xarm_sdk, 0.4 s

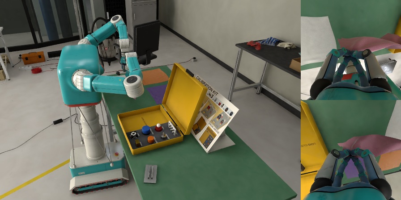R 335 -137 179, -1 17 -99, 70 71 11, 5, tips 0 -9 123, 8 0 121, 0 10 123, -9 0 123. L 331 46 180, 1 -16 -99, 73 -68 12, 0, tips 0 6 120, 9 0 121, 0 -8 120, -4 0 119. Base. Camera 166 -1473 952, 18 81 -56, 97 -22 -1
right.set_servo_cartesian([335.0, -137.1, 178.6, 173.5, -7.1, 136.4])
right.set_gripper_position(36)
right.move_thumb(0.0, -9.1, 122.8)
right.move_index(8.3, 0.0, 121.4)
right.move_middle(0.0, 9.7, 122.7)
right.move_ring(-9.0, 0.0, 122.5)
left.set_servo_cartesian([331.0, 46.4, 180.5, 173.1, 6.4, 46.2])
left.set_gripper_position(3)
left.move_thumb(0.0, 6.4, 120.2)
left.move_index(9.1, 0.0, 120.7)
left.move_middle(0.0, -7.5, 120.3)
left.move_ring(-3.9, 0.0, 118.7)
base.move(0.0, 0.0, 0.0)

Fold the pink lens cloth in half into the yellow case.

right.set_servo_cartesian([338.2, -115.6, 187.9, 173.8, -6.7, 128.9])
right.set_gripper_position(0)
right.move_thumb(0.0, 7.4, 112.5)
right.move_index(-12.3, 0.0, 107.4)
right.move_middle(0.0, -13.7, 106.4)
right.move_ring(13.6, 0.0, 106.8)
left.set_servo_cartesian([357.5, 67.5, 189.2, 173.9, 6.2, 38.9])
left.set_gripper_position(0)
left.move_thumb(0.0, -4.0, 113.3)
left.move_index(-9.8, 0.0, 108.3)
left.move_middle(0.0, 9.9, 109.0)
left.move_ring(10.6, 0.0, 108.3)
base.move(-0.1, 0.0, 0.0)
